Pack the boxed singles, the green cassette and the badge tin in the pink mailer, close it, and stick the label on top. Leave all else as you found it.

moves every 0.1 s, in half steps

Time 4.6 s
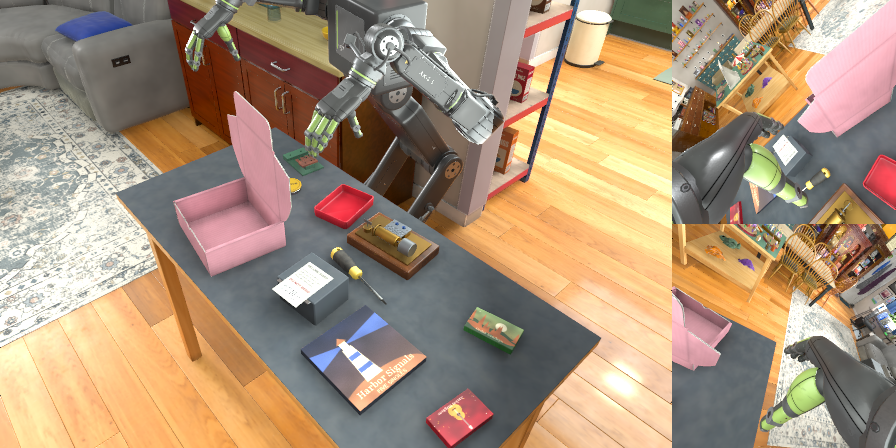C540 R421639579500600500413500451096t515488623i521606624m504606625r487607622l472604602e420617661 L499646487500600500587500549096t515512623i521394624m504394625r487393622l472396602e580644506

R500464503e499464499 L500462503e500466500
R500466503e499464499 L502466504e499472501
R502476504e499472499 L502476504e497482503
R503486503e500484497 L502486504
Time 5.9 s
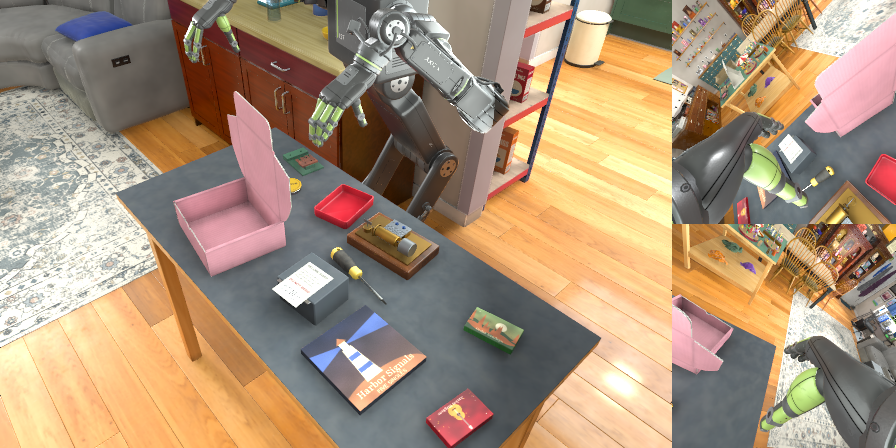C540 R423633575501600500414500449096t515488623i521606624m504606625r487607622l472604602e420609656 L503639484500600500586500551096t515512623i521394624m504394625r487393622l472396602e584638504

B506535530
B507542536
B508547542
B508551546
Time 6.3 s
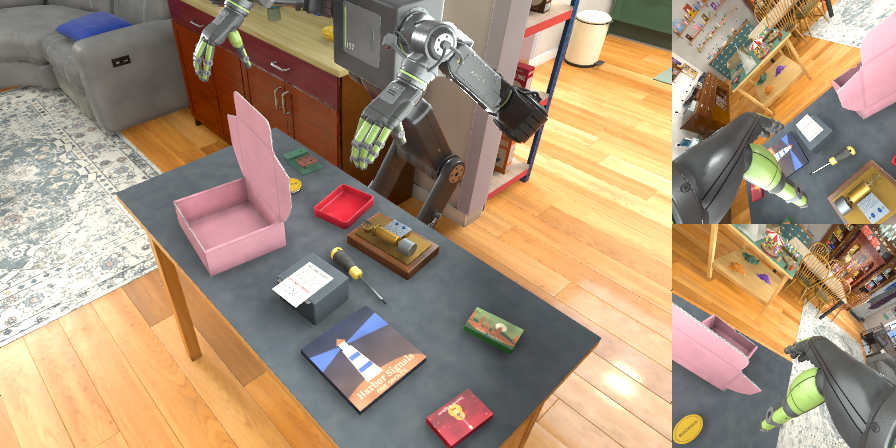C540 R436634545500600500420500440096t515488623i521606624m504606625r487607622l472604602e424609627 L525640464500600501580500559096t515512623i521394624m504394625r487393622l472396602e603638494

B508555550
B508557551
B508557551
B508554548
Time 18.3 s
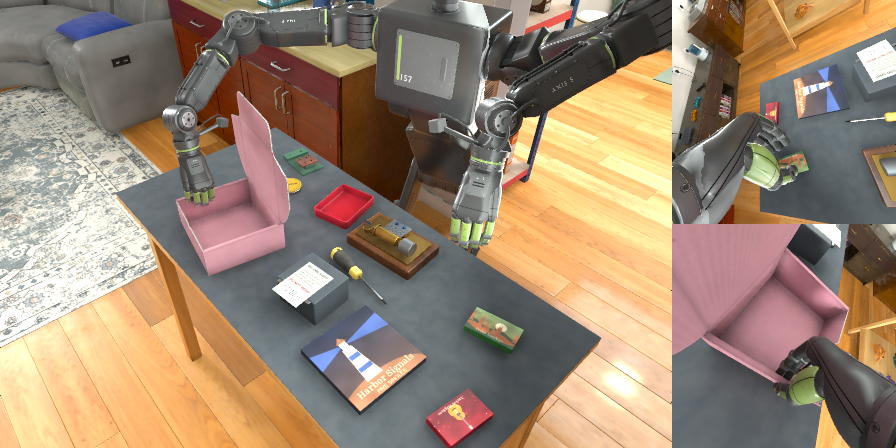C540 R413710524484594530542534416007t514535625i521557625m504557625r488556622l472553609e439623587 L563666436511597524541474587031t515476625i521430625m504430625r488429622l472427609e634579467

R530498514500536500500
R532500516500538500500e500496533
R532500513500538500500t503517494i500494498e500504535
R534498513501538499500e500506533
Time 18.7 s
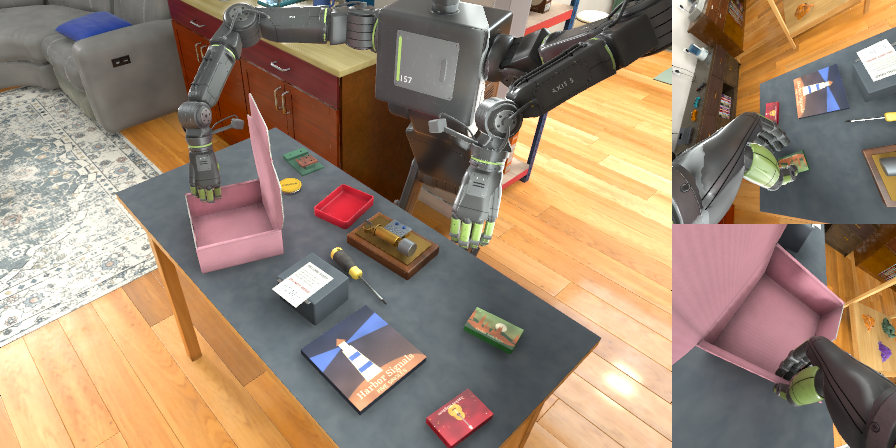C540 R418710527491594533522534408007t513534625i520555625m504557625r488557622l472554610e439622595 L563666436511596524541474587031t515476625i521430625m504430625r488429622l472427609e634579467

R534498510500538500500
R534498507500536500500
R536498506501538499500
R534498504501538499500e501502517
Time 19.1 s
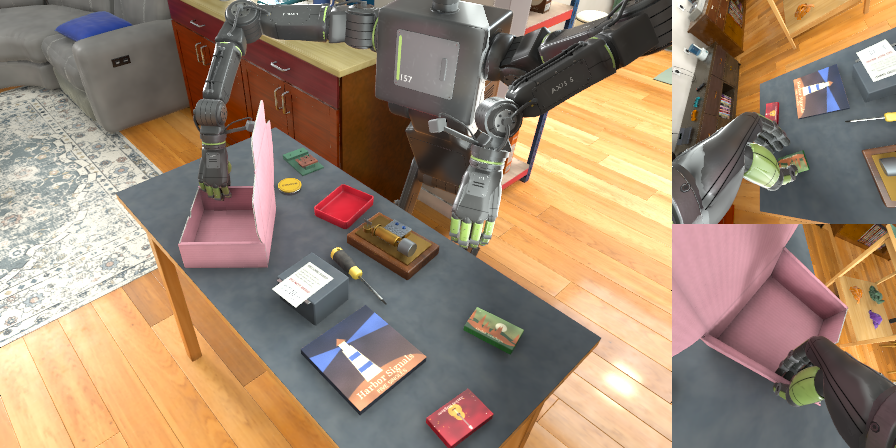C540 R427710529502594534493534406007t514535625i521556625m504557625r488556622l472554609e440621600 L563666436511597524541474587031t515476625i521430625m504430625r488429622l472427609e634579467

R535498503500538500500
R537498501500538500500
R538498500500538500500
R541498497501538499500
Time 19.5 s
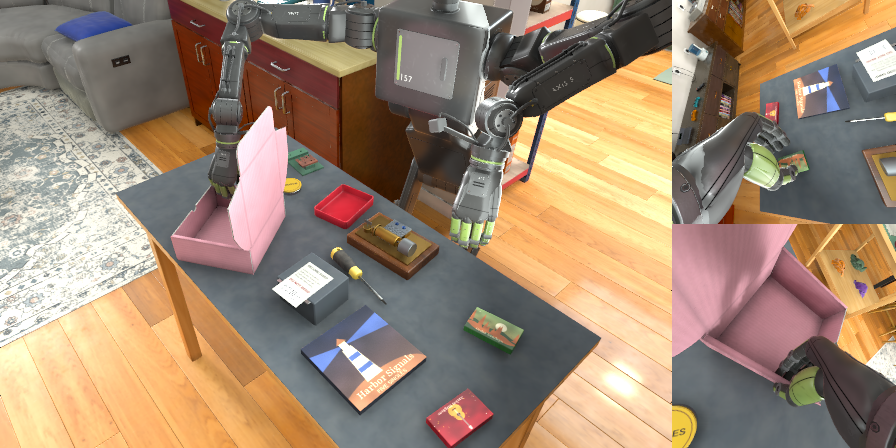C540 R435711529511594532468534411007t514535625i521556625m504557625r488556622l472554609e440621603 L563666436511597524541474587031t515476625i521430625m504430625r488429622l472427609e634579467

R541498494501538499500
R541498491500538500500
R539498490500538500500
R541498489501538499500
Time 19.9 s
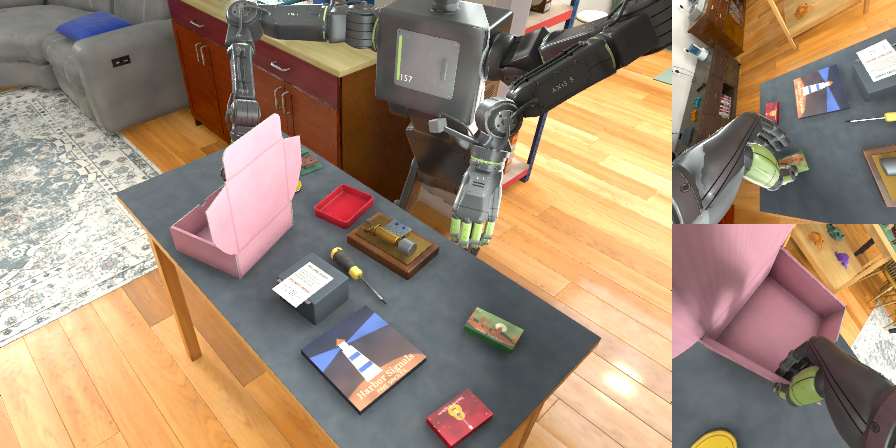C540 R444711527519594528445534424007t515535625i521556625m504557625r488556622l472554609e440622601 L563666436511597524541474587031t515476625i521430625m504430625r488429622l472427609e634579467

R541498486501538499500
R539498482501538499500e496500466
R537498480500538500500e497498459
R536498479500538500500e497498456
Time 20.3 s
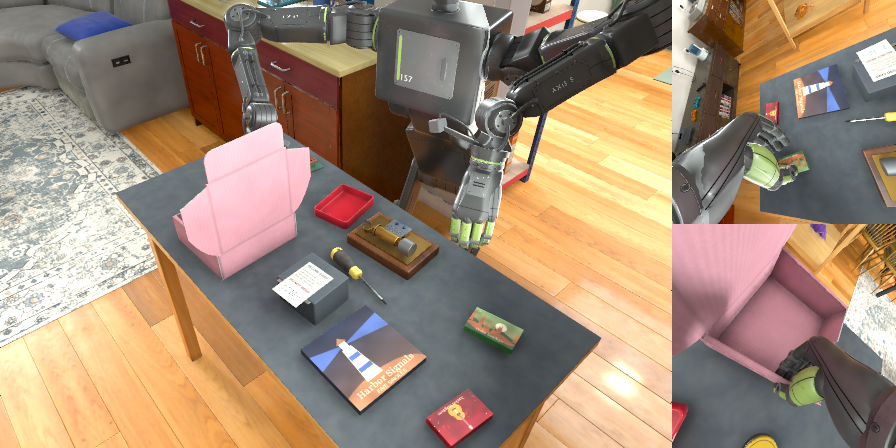C540 R451711523526594523429534439007t515535625i521556625m504557625r488556622l472554609e439622594 L563666436511597524541474587031t515476625i521430625m504430625r488429622l472427609e634579467

R536498479501538499500
R533498476501538499500
R533498473499538499500t503516495i500495498m501494497
R530498471499538499500
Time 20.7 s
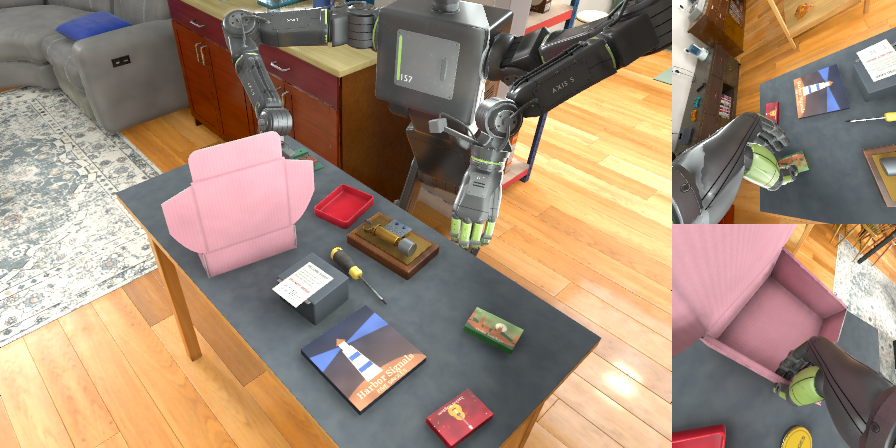C540 R459710517531594513413534464007t515535625i521556625m504557625r488556622l472554609e440624585 L563666436511597524541474587031t515476625i521430625m504430625r488429622l472427609e634579467

R527498471501536499500
R527498468501538499500
R524498468500538500500
R521498468499536499500e514504447
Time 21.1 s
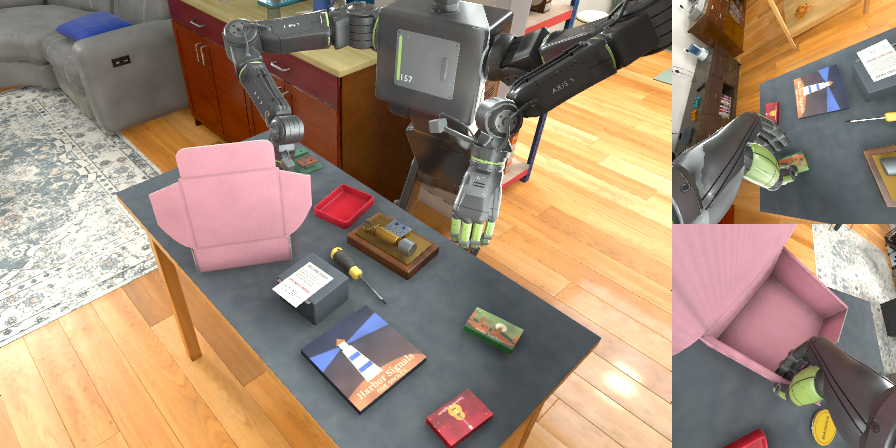C540 R465710509534594505407534489007t515535625i521556625m504557625r488556622l472554609e441626574 L563666436511597524541474587031t515476625i521430625m504430625r488429622l472427609e634579467

R520498467499536499500
R516498465500538500500
R514500464501538499500
R514498464500536497500
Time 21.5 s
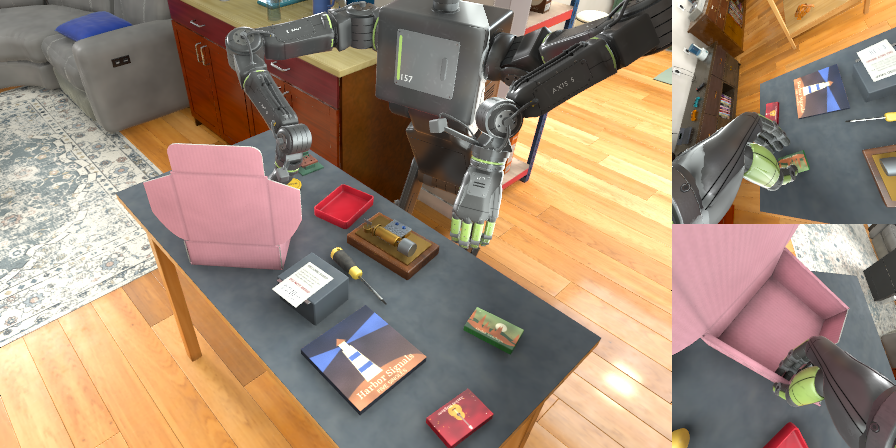C540 R469711501534594495407534515007t515535625i521556625m504557625r488556622l472554609e445627563 L563666436511597524541474587031t515476625i521430625m504430625r488429622l472427609e634579467

R511498464499536499500
R509498464500536500500
R504498463500536500500
R503498462499538499500
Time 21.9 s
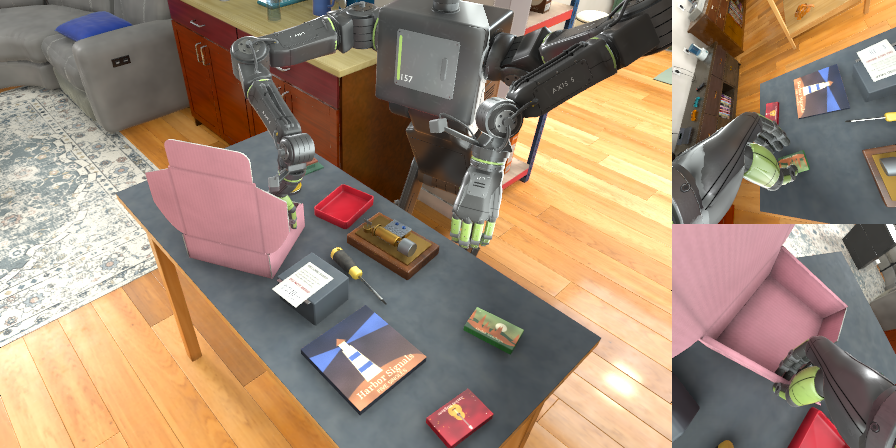C540 R470710492531594486414534539007t515535625i521556625m504557625r488556622l472554609e449630554 L563666436511597524541474587031t515476625i521430625m504430625r488429622l472427609e634579467

R500500465499538499500e523506461
R499498466500536500500
R496498463500538500500
R494498465499538499500
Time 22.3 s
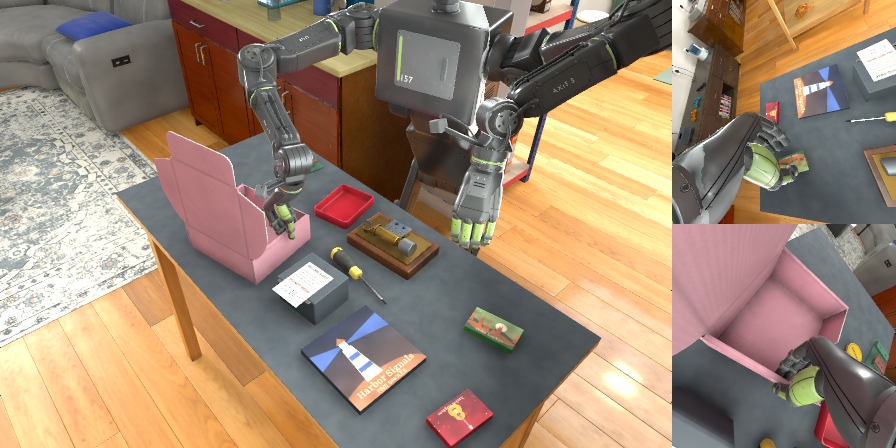C540 R470710484526594479429534561007t515535625i521556625m504557625r488556622l472554609e454631546 L563666436511597524541474587031t515476625i521430625m504430625r488429622l472427609e634579467

R492498468497534500500 L500498503
R490498472499530499500
R492498479500526500500
R495498487500518500500i499496499r500496498
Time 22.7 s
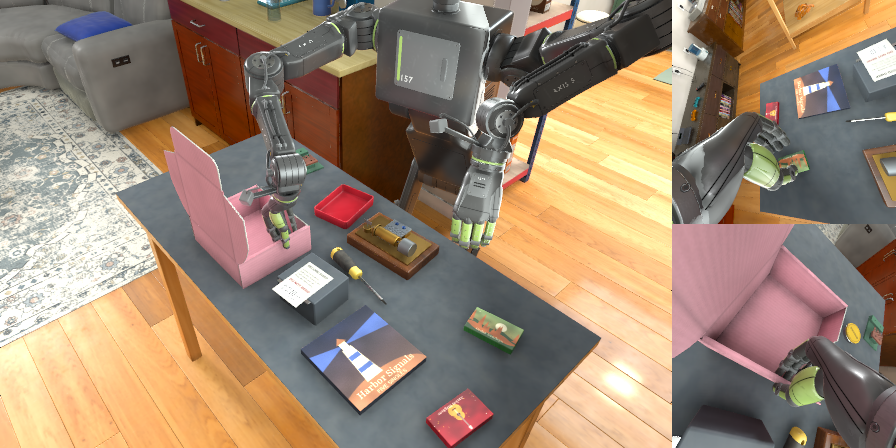C540 R468710477521594473444534576007t515534625i521556625m504557625r488557622l472554609e459634541 L563666435511597524541474587031t515476625i521430625m504430625r488429622l472427609e634579467

R497498494
hold
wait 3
R499500504
R496500504
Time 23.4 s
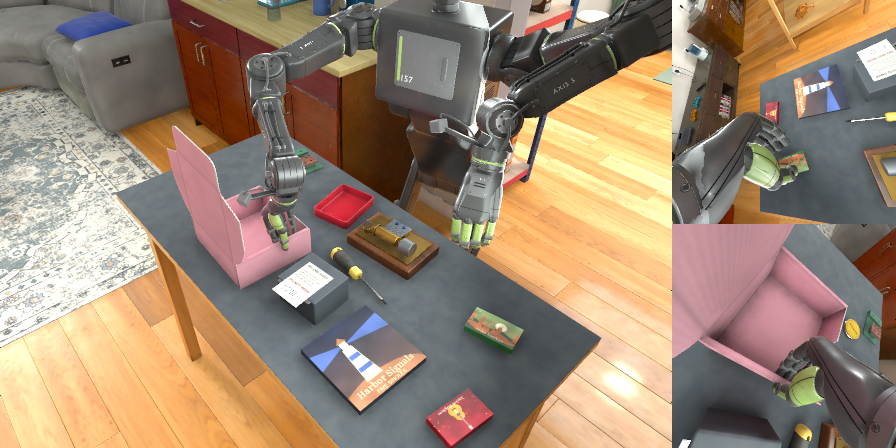C540 R468710476520594472447534577007t515534625i521556625m504557625r488556621l472554609e459634540 L563666436511597524541474587031t515476625i521430625m504430625r488429622l472427609e634579467

hold
hold
hold
L501496501499498501500
L507492495499496501500
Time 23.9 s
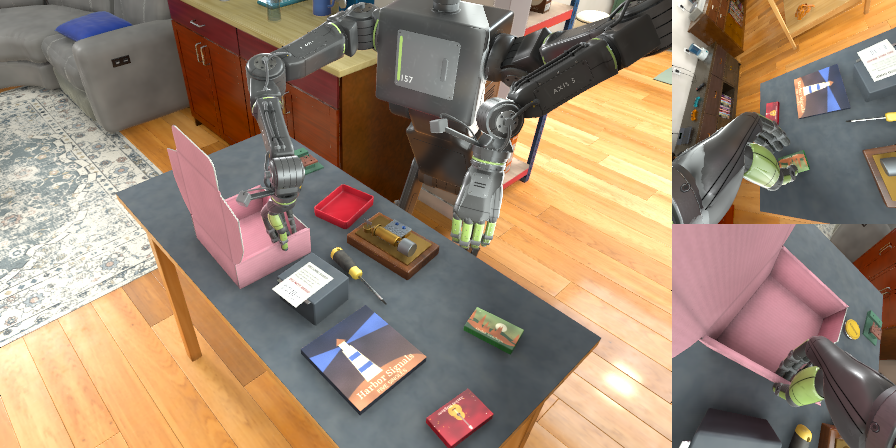C540 R467711476520594472447534577007t515534625i521556625m504557625r488556621l472554609e459634540 L563666435511597524541474588031t515476625i521430625m504430625r488429622l472427609e634579467

L516486485499494504500
L527480471497488509500e530506509
L541474462499482513500e542508514
L551470454499480516500e553516519
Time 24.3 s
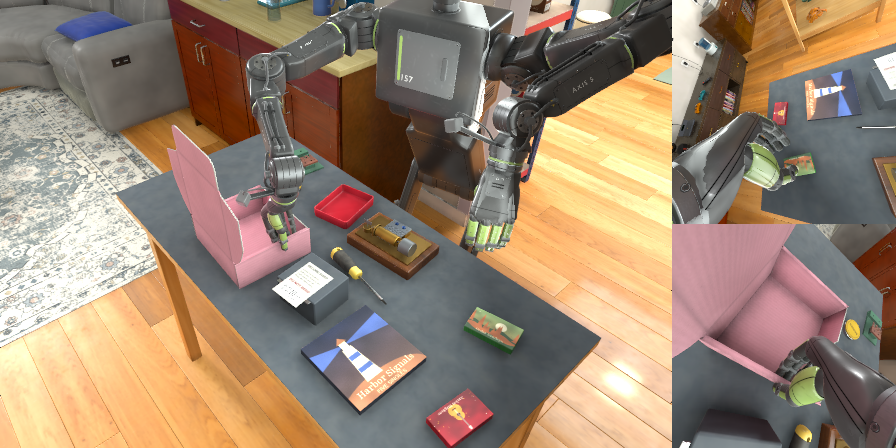C540 R467710476520594472447534578007t515534625i521556625m504557625r488556621l472554609e459634540 L568663429503597523534477591031t515476625i521430625m504430625r488429622l472427609e641580470

L563468450499476518500e563526523
L572470446499474524500e569536526
L575476449501474528500e573548527
L575488455503474530500e567560524
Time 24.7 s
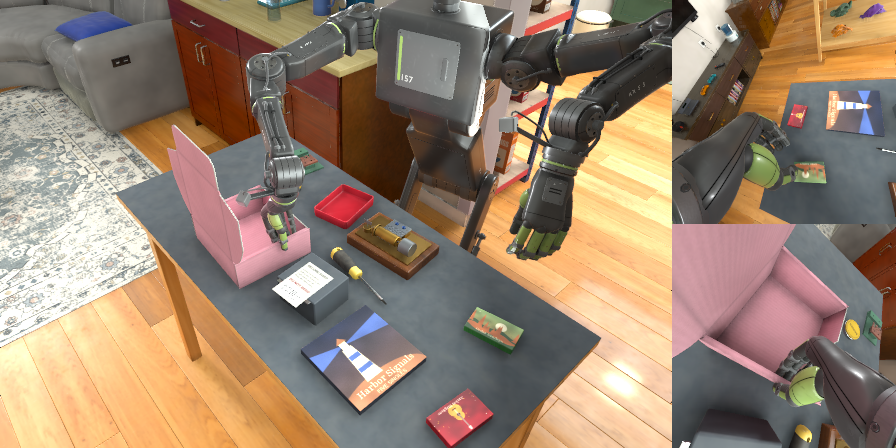C540 R467710476520594472447534577007t515534625i521556625m504557625r488556621l472554609e459634540 L582657417481596522520482596031t515476625i521430625m504430625r488429622l472427609e657588476

L568500459505476532500e562570522
R500500503499502499500 L557512465508478535500e552584515
L540524472510482536500e540592510
L522534477511486538500e527598503
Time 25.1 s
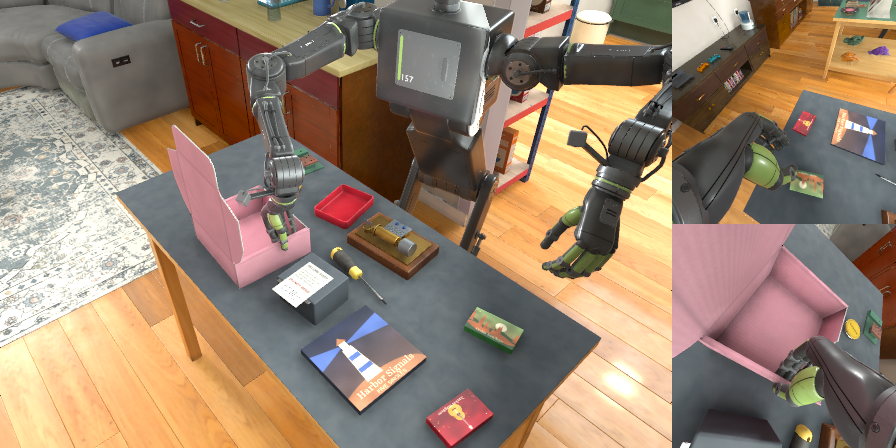C540 R467711476520594472447534578007t515534625i521556625m504557625r488556621l472554609e459634541 L594659409453586522509479597031t515476625i521430625m504430625r488429622l472427609e669606480

L499540480510492536500e513600495
L477542487510496534500e500600489
L456540492510500534500e487598485
L439536495510504531500e472590477
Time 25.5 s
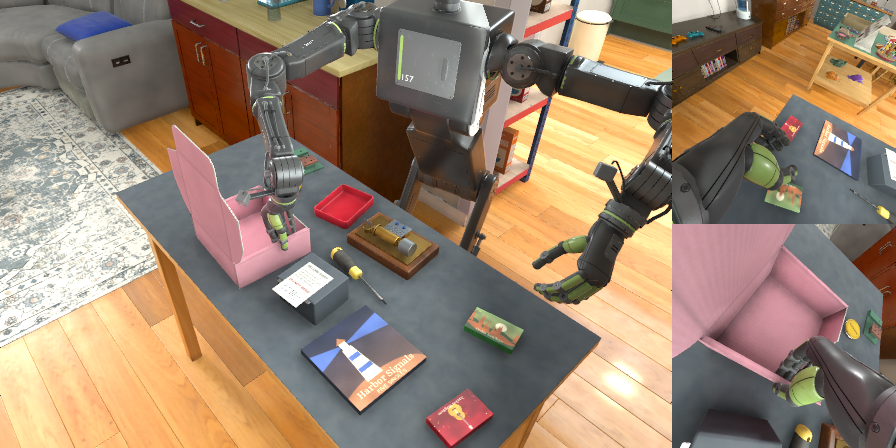C540 R467711476520594472447534578007t515534625i521556625m504557625r488556621l472554609e459634540 L589668405432568527512474596031t515476625i521430625m504430625r488429622l472427609e670627478

L428528498507508528500e462574470
L422518501505510524500e459562473
L421512503504510520500e455554472
L427506506503510517500e458540475
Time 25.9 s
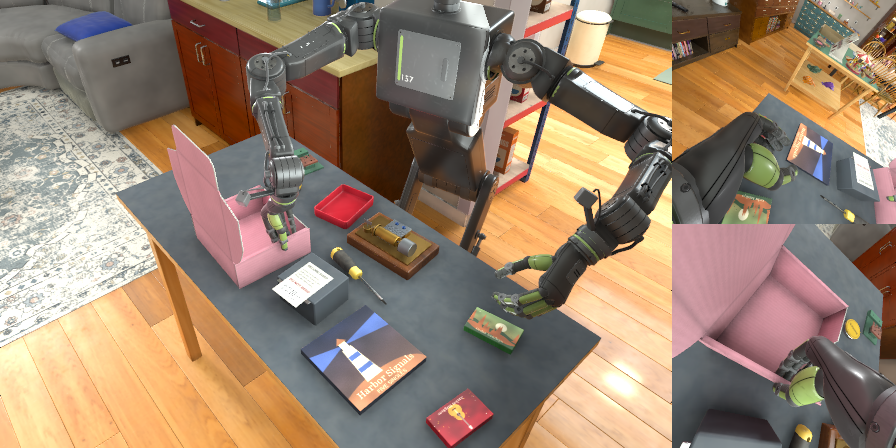C540 R467711476520594472447534578007t515534625i521556625m504557625r488556621l472554609e459634541 L572673405423553535524473593031t515476625i521430625m504430625r488429622l472427609e661641472

L438502508502508513500e464526477
L454500506500506508500e471520484
L469496507500504506500
L485496505
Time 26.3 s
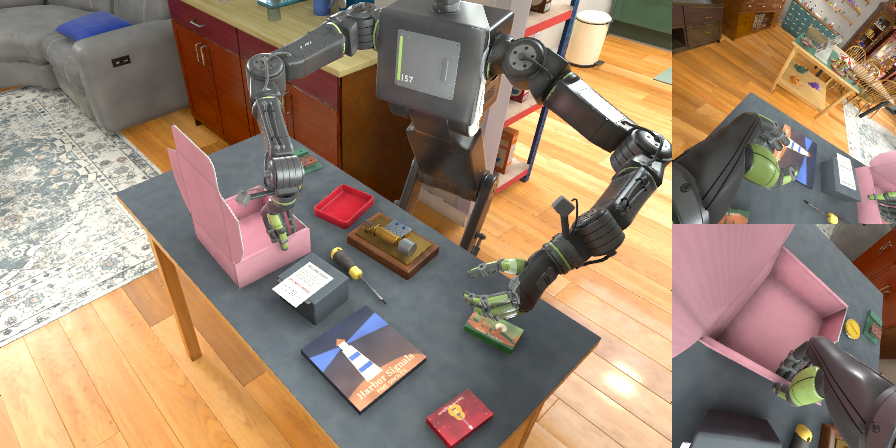C540 R467711476520594472447534578007t515534625i521556625m504557625r488556621l472554609e459634541 L561673406421546540531474591031t515476625i521430625m504430625r488429622l472427609e655646469

hold
hold
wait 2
L499496504
L497496506
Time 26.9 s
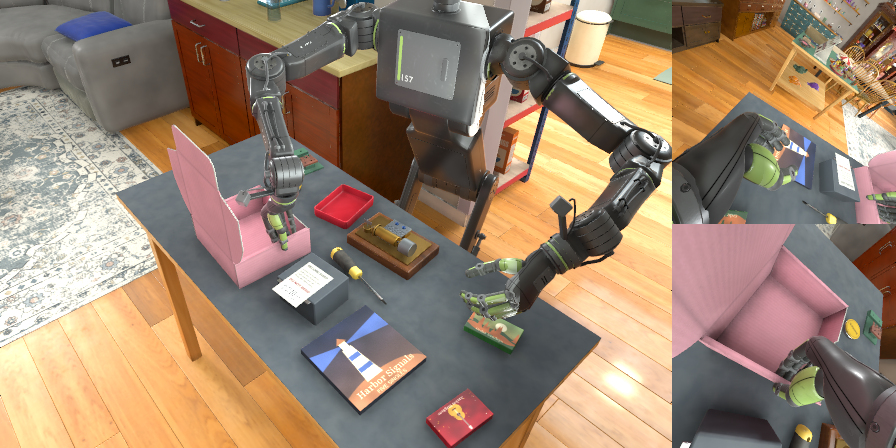C540 R467711476520594472447534578007t515534625i521556625m504557625r488556621l472554609e459634541 L560673406421546540531474591031t515476625i521430625m504430625r488429622l472427609e655646468

hold
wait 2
R500498503t502509498i500498499m500497499r500498499
Rt500501500i500499500m500499500r500499500
Rt500498500i500502500m500502500r500502500l500502500
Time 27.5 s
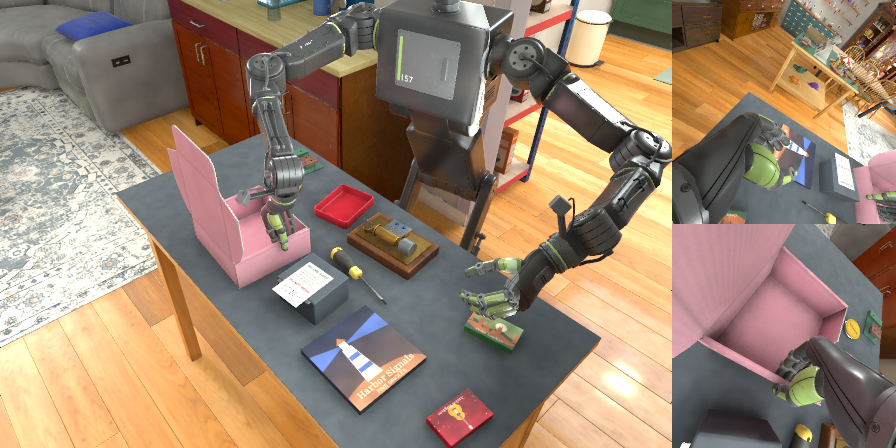C540 R467710476520594472447534578009t515532626i521556625m504557625r487556621l472554609e459634541 L560673406421546540531474591031t515476625i521430625m504430625r488429622l472427609e655646469

Rt500497500i500504500m500504500r500504500l500505500
Rt500493499i500510500m500509500r500508500l500513500
Rt500490499i500512500m500511500r500512500l500513500
Rt500493499l499512500
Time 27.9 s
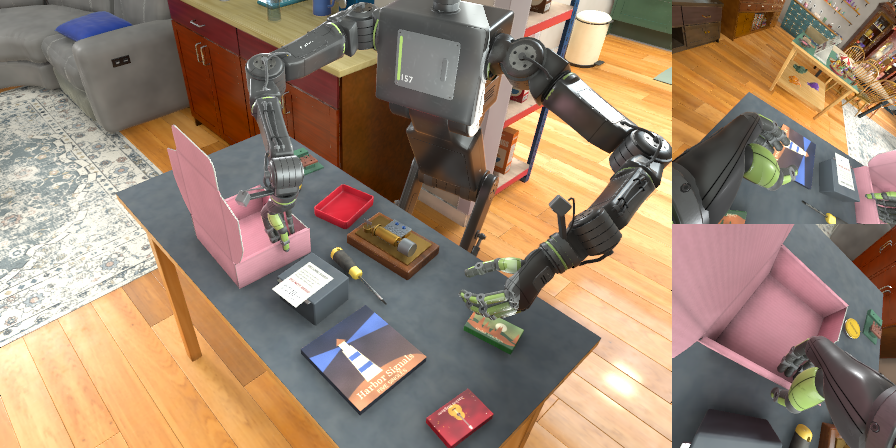C540 R467711476520594472448535578028t515524625i521567625m504567625r487567621l472567609e459634541 L560673406421546540531474591031t515476625i521430625m504430625r488429622l472427609e655646469

Rl500507500
Rt501500500
Rt500501500
R500490503t500501500 L494498503501500499500
R500472503 L480498501508498494500
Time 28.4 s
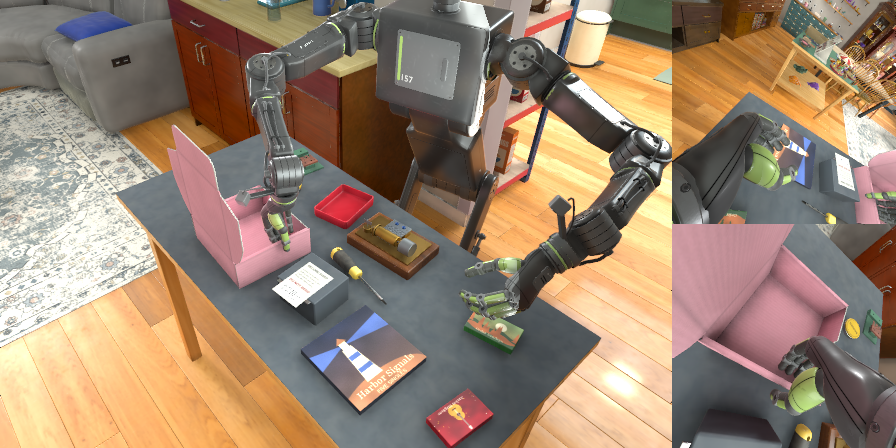C540 R467710476520594472448535578031t515524624i521569625m504569625r487570621l472572609e459634541 L560673406421546540530473591031t515476625i521430625m504430625r488429622l472427609e654646468

R501454501499500501500 L459502500518494487500
R504440498 L438506499526490478500
R516438480497500500500e511466483 L422506499532488472500
R535448453494500500500e531474463 L414506496534486469500
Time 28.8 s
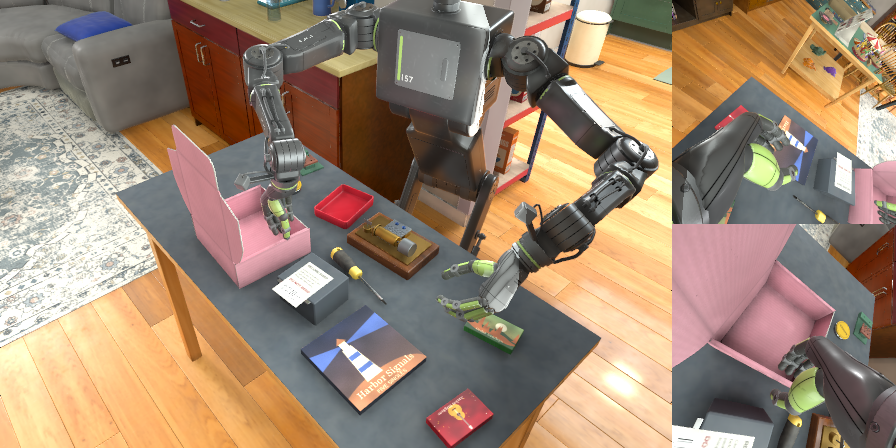C540 R468700475519594471447535578031t515524624i521569625m504570625r487570621l472572609e459628540 L550674405425549543522456587031t515476625i521430625m504430625r488429622l472427609e642647461

R551458433492496500500e549484447 L413508493537486469500
R561464423486494501500e557490441 L418508495536486470500
R564468420483492501500 L431506498529488475500
R565472424480490501500 L452502502519492482500
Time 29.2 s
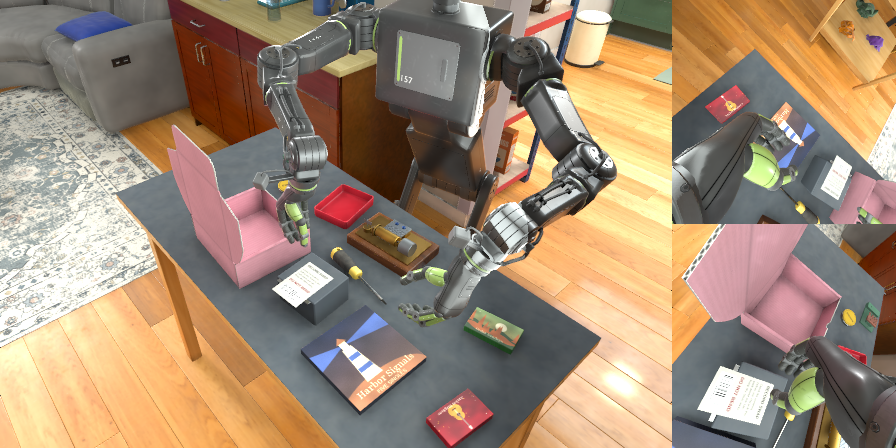C540 R481691457520591463444541572031t515524624i521569625m504570625r487570621l472572609e470625529 L530677403432553550499431572031t515476625i521430625m504430625r488429622l472427609e618643452

R567470425475488501500 L470498505511496488500
R567470428470486500500
R567472428465484500500 L497496503
R567472428460480499500
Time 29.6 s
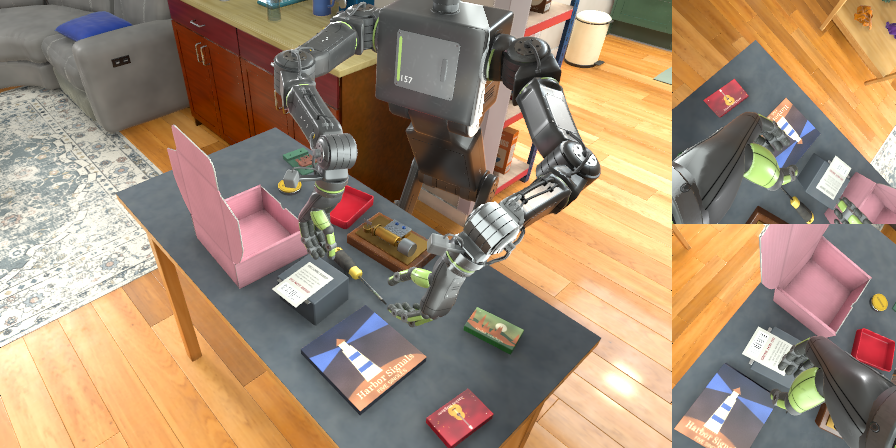C540 R496685439525581447437555555031t515524624i521569625m504570625r487570621l472572609e479624523 L527677404434555552494427568031t515476625i521430625m504430625r488429622l472427609e611641452

R564472431457478496500
R558474434456478495500
R550478443460480493500
R538482459469484493500
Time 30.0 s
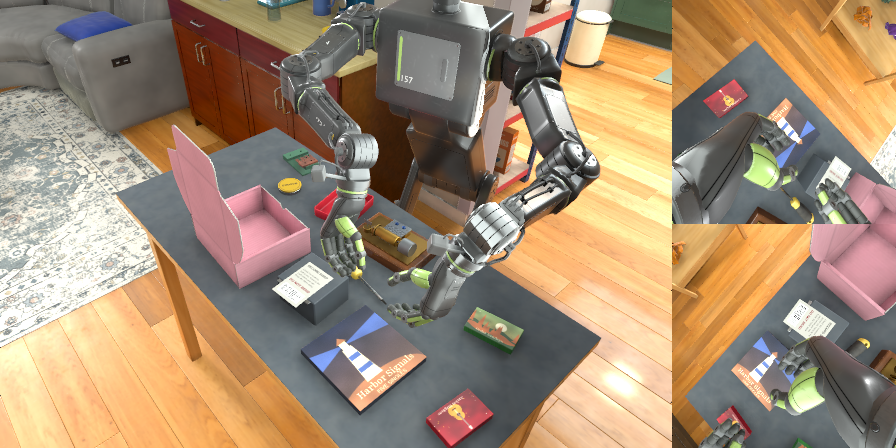C540 R510679424537561430433570526031t515524624i521569625m504570625r487570621l472572609e482627521 L527677403434555552494427569031t515476625i521430625m504430625r488429622l472427609e611641452

R522488477480490495500
R508494494490496499500
hold
R499498504
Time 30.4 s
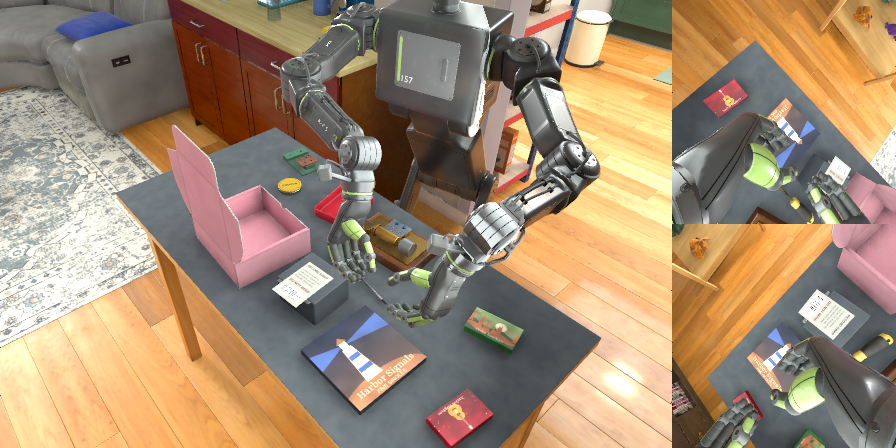C540 R513677420541554427433573516031t515524624i521569625m504570625r487570621l472572609e482628521 L527677403434554552494427569031t515476625i521430625m504430625r488429622l472427609e611642452

hold
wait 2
Ri500501500
Rt512506500i501511501m500504502r500501500
Rt538523493i502532499m499516504r499511502l499504500
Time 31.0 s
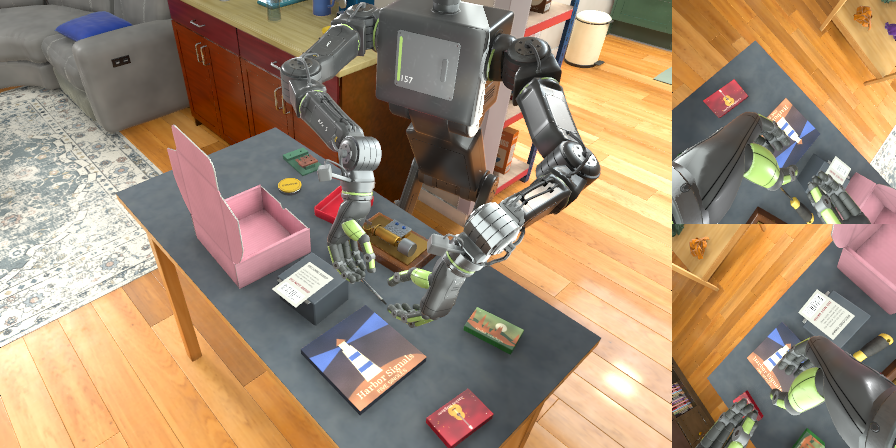C540 R513678420541554427433573517032t518525624i521573625m504571625r487570621l472572609e482628521 L527677403434554552494427569031t515476625i521430625m504430625r488429622l472427609e611642452

Rt550543479i504555486m499549499r498534501l496513499
Rt537556463i504554476m500565486r496560487l490535489
Rt503559456i504537476m501555480r496556477l490541480
Rt487540469i502518484m501533479r498533480
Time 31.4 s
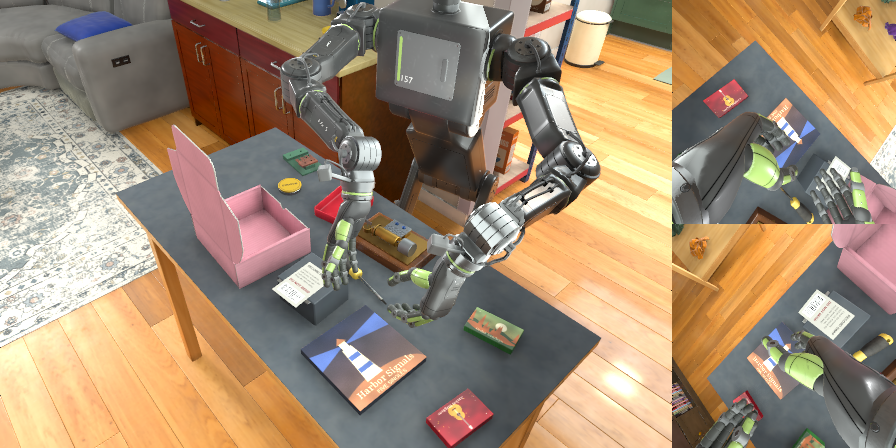C540 R513678420541554427433573517036t571585588i526635605m504637616r483629612l463606600e482628521 L527677403434554552494427569031t515476625i521430625m504430625r488429622l472427609e611642452

Rt487518486i501508492m500514487r499512490l498513489
Rt492505498m500507493r500507493l499507493
Rm500504496
Rr500503497l499503497 Lt512494500i501490501m500496501
